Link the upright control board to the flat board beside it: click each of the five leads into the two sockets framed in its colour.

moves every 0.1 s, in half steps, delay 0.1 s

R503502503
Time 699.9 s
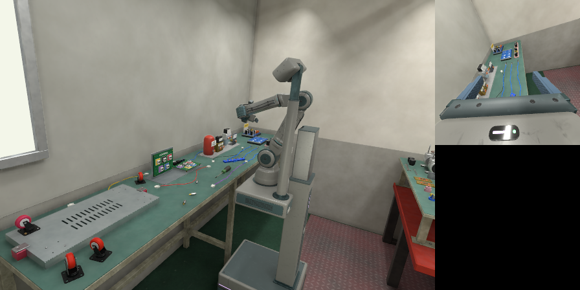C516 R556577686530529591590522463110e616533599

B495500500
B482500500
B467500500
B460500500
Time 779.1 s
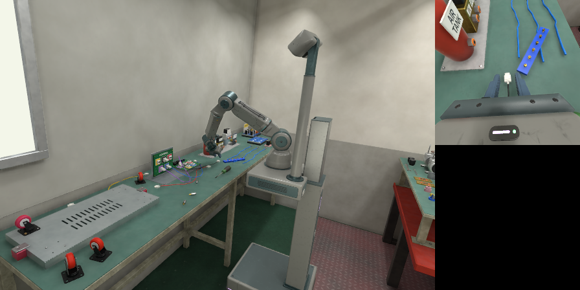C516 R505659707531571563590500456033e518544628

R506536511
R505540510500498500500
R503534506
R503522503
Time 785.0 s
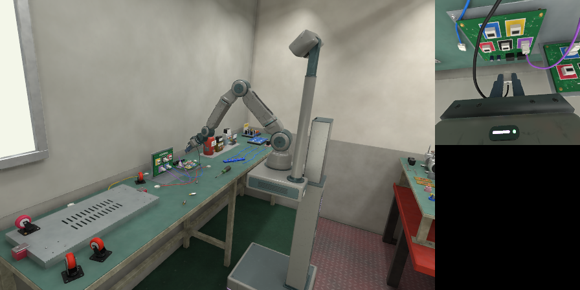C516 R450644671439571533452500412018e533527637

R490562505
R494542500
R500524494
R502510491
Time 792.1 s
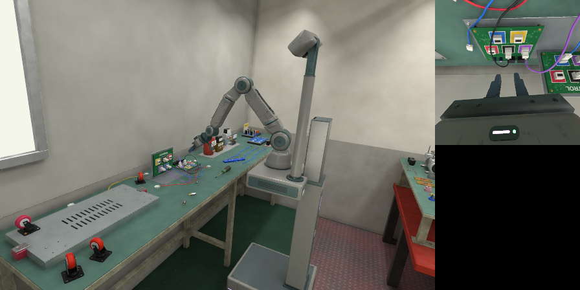C516 R458632668440572534460509409033e542517628

R498430526532468480500
R493444534539462476500
R490456540541458473500
R489470542541458473500
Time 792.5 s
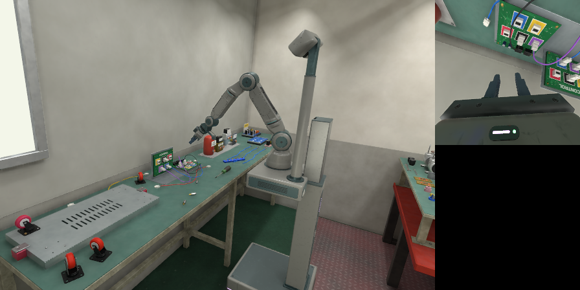C516 R456620673441572537488538408033e546513622

R493482543541458473500
R495492544543458471500
R495498544543458471500
R499504543541458470500
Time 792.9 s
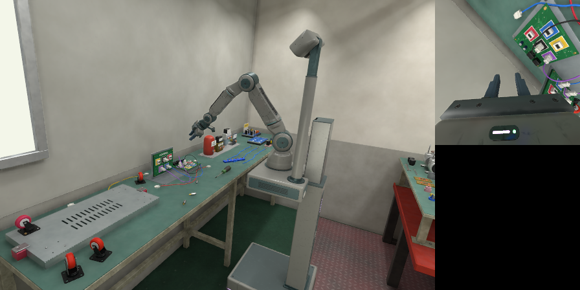C516 R455616680444571542525563426033e543515622

R503504535541456467500
R506504529541456467500
R505506524541458467500
R511510521541458467500
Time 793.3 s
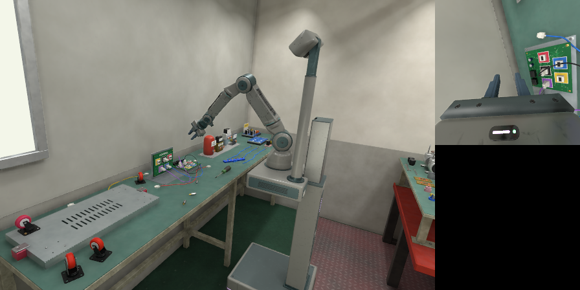C516 R455618688446571545559570460033e540517621

R514514518539458466500
R518522516539458466500
R519530515539458466500
R520540510538458464500
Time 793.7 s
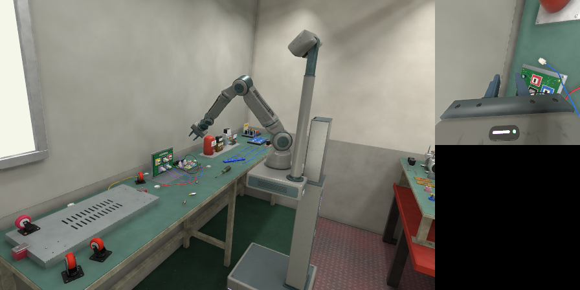C516 R457622693449570549581558501033e535521616

R523546510537458463500
R526558516537458463500
R526566519537460463500e437570475
R525576520532462465500e432582471
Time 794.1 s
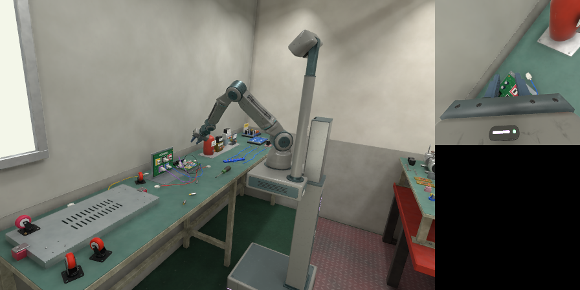C516 R462633695452570553587530539033e525531610

R522580520530466468500e432594468
R519582520524472473500e438600467
R512578516518478481500e448596471
R508568518511486488500
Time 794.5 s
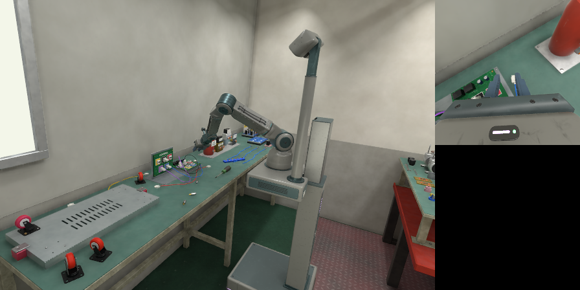C516 R465649697454569556580504560033e512550605

R502556515507492493500
R502540513
R500524506
R501512501
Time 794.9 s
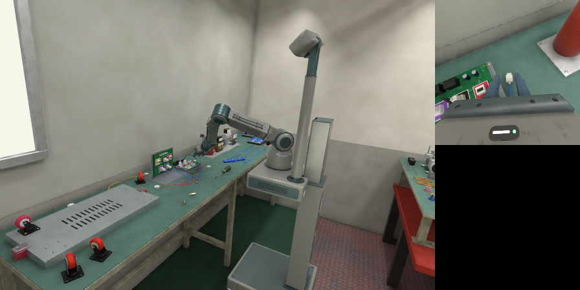C516 R465658700454569556577500563033e508560605

hold
hold
hold
hold
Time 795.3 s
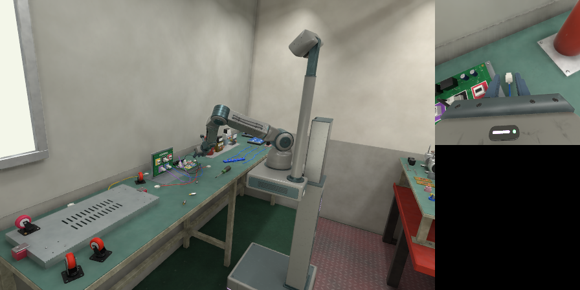C516 R465658700454569556578500563033e508560604

R501500499
hold
hold
hold
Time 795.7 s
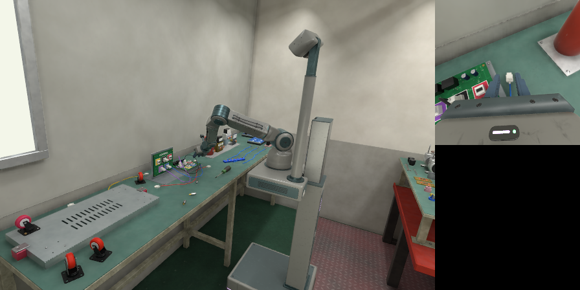C516 R465658700454569556578500563033e508560603

hold
hold
hold
hold
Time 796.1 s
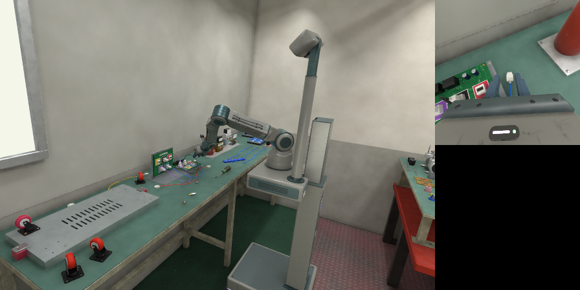C516 R465658699454569556577500563033e508560604

hold
hold
hold
hold
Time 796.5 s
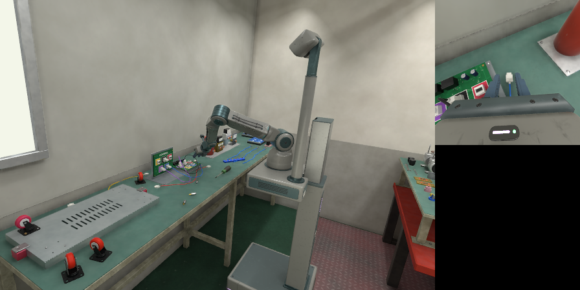C516 R465658700454569556578500563033e508560605

hold
hold
hold
hold
hold
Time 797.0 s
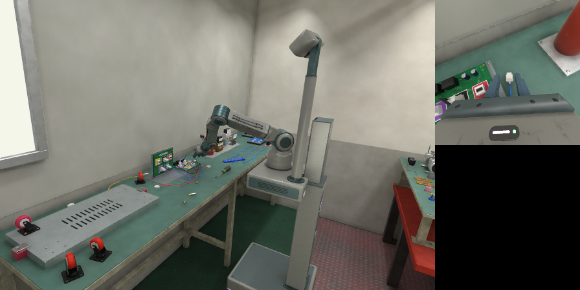C516 R465658700454569556578500563033e508560605

hold
hold
hold
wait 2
R500502503
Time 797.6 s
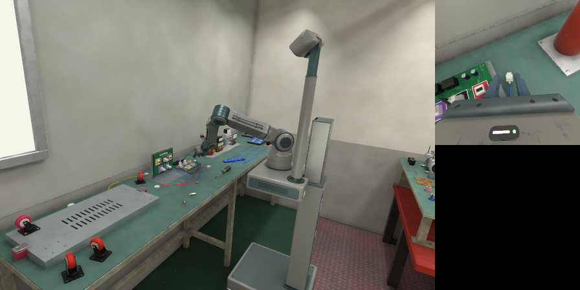C516 R465658700454569556578500563033e508560605

hold
hold
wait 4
R502506504
R500512506
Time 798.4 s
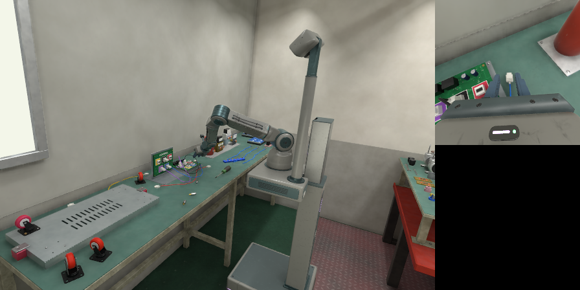C516 R465659700454569556578500563033e508561605

R499524510
R496534513
R498538511
R499534507500502500500
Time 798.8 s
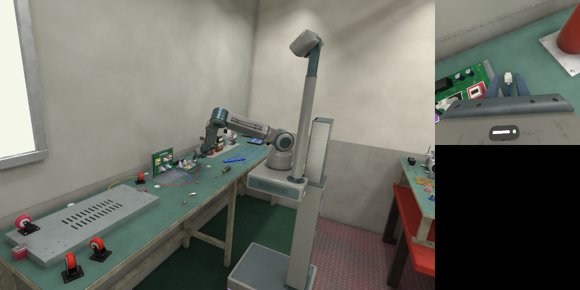C516 R464664702454569556578500563033e506567607

R500522506
R501512501
hold
hold
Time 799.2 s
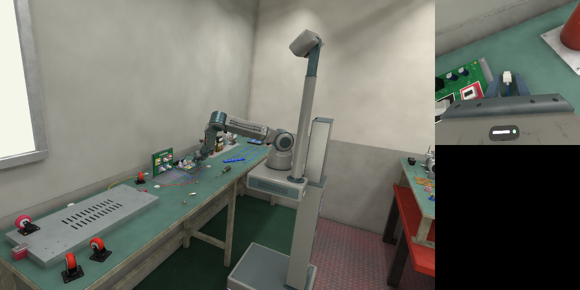C516 R464668702455569556578500562033e505570607

hold
R503500500500500500467
hold
hold
hold
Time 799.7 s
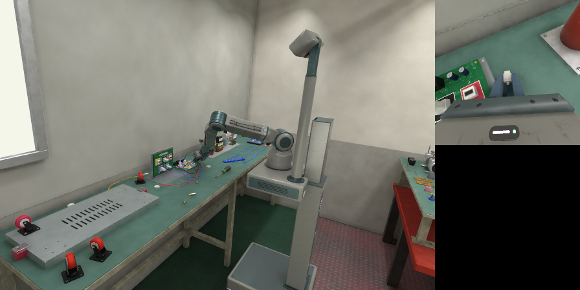C516 R464667702455569557578500562018e505569606

hold
hold
R502498504
R502492504
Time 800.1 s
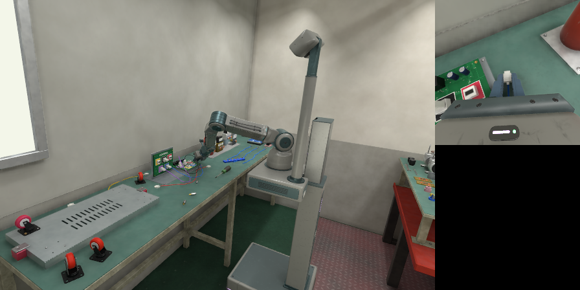C516 R464667702455569557578500562018e505569607

R501478501
R504462498
R507440495499500501500
R507422493497502503500
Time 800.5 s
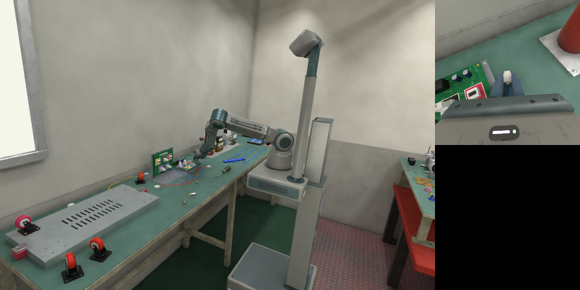C516 R464661702455569557578500562018e507562607

R511414488493508507500
R511414485488514513500
R512424484480520522500
R512438484472528528500
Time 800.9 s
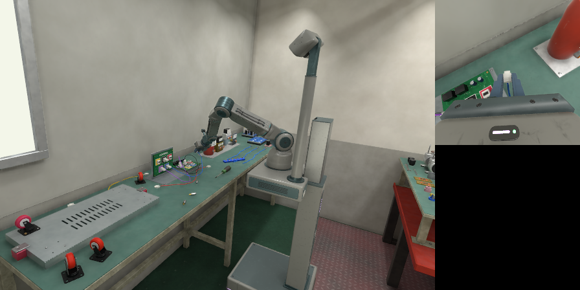C516 R466644700454569555582509557018e517542608

R509460487466534534500
R506476487463538537500
R505490488461540537500
R507496490459540536500
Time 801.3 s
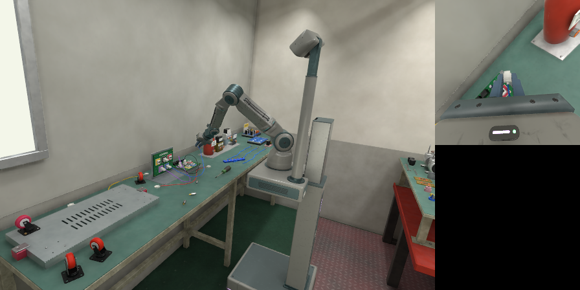C516 R467636696450570551587541529018e526529617

R508500488459540536500
R506500487458540534500
R505502486458540532500
R506500484458540532500
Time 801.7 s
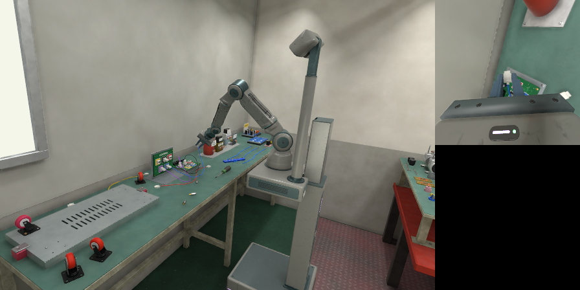C516 R468635693447572544576564488018e533524626

R508500483458542532500
R508500483456542530500
R509500481455542529500
R508498480456542527500
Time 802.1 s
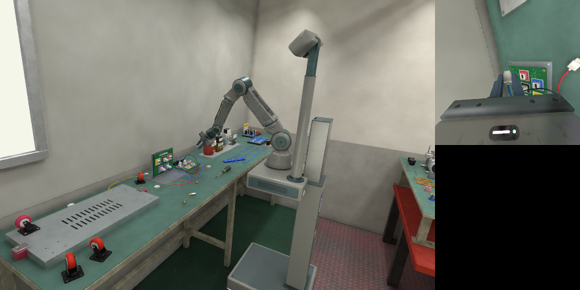C516 R469636690444573538552567447018e540520633

R506498478457542526500
R506498476457542526500
R506500478456544525500
R509504487457546523500
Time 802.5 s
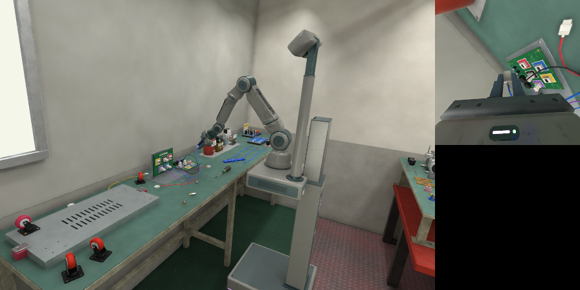C516 R470635686441574533519552417018e546517638

R508510491459548522500
R507518490459548522500
R506530487460548520500
R504540484463544517500e483528533
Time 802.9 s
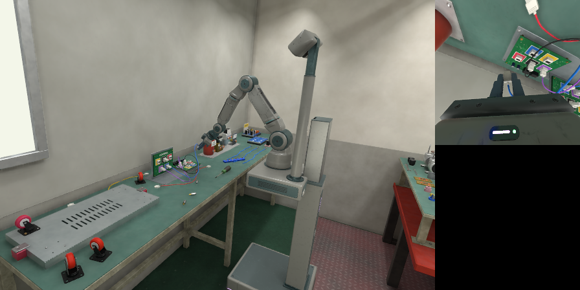C516 R471638684441575531481524405018e547518643

R496548480470538516500e473536532
R489552479477530514500
R480550474485520508500
R473542467492510503500
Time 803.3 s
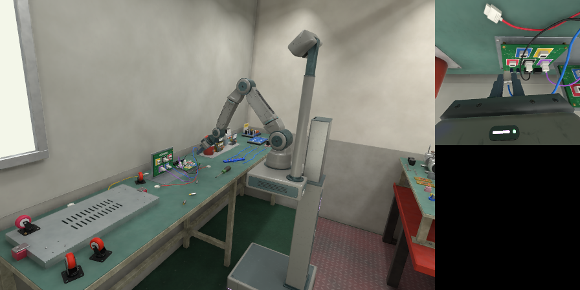C516 R469648679442576530456502410018e542525647

R473532464496504502500
R477524471
R485516481
R492512488
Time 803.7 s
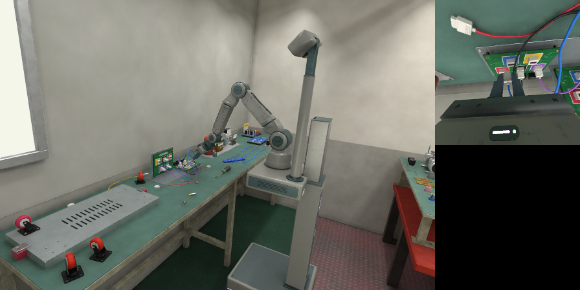C516 R463654673442576530453499412018e535529644

R500508494
hold
hold
hold
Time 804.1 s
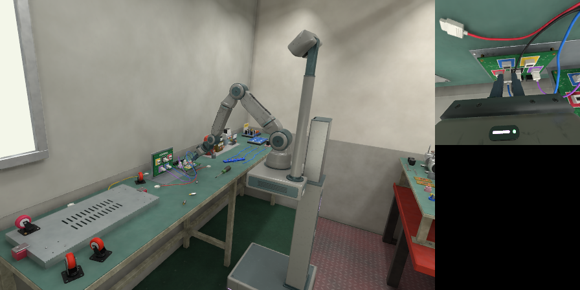C516 R463655672442576530453499412018e535530644

hold
hold
hold
R501500499
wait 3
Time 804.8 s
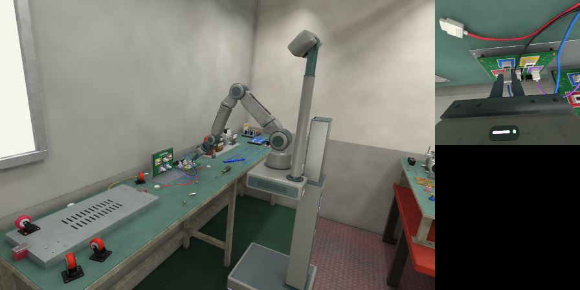C516 R463655672442576530453499412018e535530644

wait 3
R504504498
R504506498
R503512500
R501516501499502499500
R503520500
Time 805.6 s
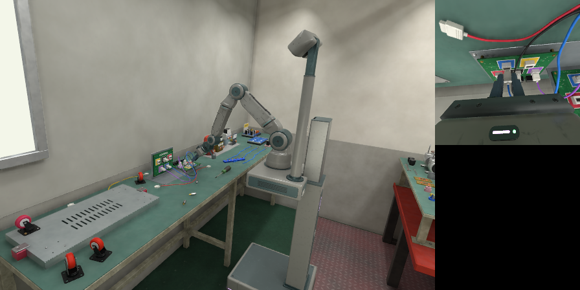C516 R463657672442576530453499412018e533531644

R503522500
R503526500
R503532500
R503530500
